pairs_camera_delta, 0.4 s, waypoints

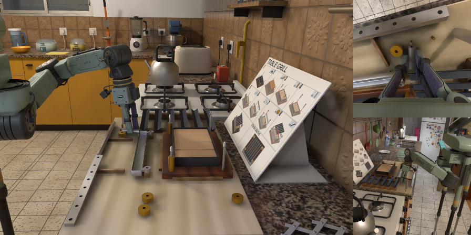R -158 34 999, 13 94 30, 18 -32 93, 14. Base. Camera 401, 1 -94 -34

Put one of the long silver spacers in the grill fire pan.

position x=+8 y=-46 z=-17 rotation rx=+0.5 ry=+3.2 rz=+1.4 grip=-6 | base forward=+0 left=+0 turn_left=+0.0
